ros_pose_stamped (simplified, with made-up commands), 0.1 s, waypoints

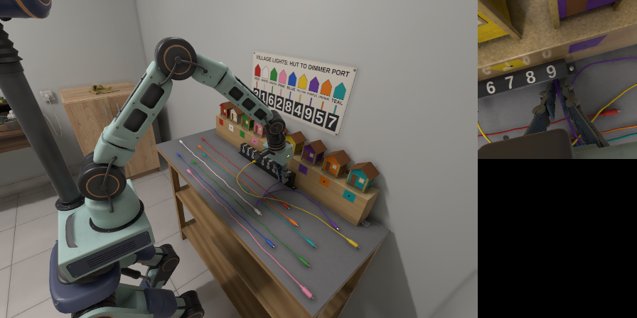R 629 -105 52, 34 1 -94, 6 -100 1, 11. Base. Camera 51 -600 598, 49 69 -53, 82 -57 2
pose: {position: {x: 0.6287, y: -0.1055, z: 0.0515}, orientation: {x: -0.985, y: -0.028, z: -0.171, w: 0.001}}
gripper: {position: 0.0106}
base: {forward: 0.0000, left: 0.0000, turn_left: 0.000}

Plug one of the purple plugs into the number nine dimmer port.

pose: {position: {x: 0.6267, y: -0.1060, z: 0.0524}, orientation: {x: -0.985, y: -0.021, z: -0.171, w: 0.001}}
gripper: {position: 0.0207}
base: {forward: 0.0002, left: 0.0005, turn_left: 0.000}
